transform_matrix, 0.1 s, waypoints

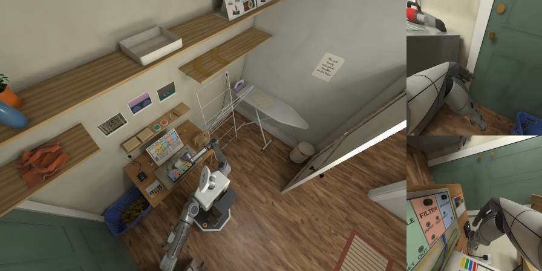R 562 61 918, 60 34 -72, -31 93 19, 4, tips 17 36 122, 20 65 124, 7 47 74, -11 44 67. L 118 581 800, 59 47 -66, 59 -81 -4, 104, tips 9 10 133, 25 -112 135, 6 -113 135, -11 -113 131. Base. Camera -158 308 2603, 38 -39 -84, -72 -70 0
right matrix: -0.735 -0.309 0.604 0.562 -0.110 0.933 0.342 0.061 -0.669 0.185 -0.720 0.918; gripper: 0.004; thumb: 0.017 0.036 0.122; index: 0.020 0.065 0.124; middle: 0.007 0.047 0.074; ring: -0.011 0.044 0.067
left matrix: 0.552 0.590 0.590 0.118 0.363 -0.807 0.467 0.581 0.751 -0.044 -0.659 0.800; gripper: 0.104; thumb: 0.009 0.010 0.133; index: 0.025 -0.112 0.135; middle: 0.006 -0.113 0.135; ring: -0.011 -0.113 0.131
base: 0.000 0.000 0.000

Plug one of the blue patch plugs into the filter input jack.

right matrix: -0.896 -0.176 0.407 0.598 -0.068 0.961 0.266 0.082 -0.438 0.211 -0.874 0.928; gripper: 0.011; thumb: 0.016 0.031 0.123; index: 0.018 0.070 0.124; middle: 0.007 0.047 0.080; ring: -0.011 0.043 0.072
left matrix: 0.551 0.589 0.590 0.118 0.362 -0.807 0.467 0.582 0.752 -0.043 -0.658 0.801
base: 0.000 0.001 0.000
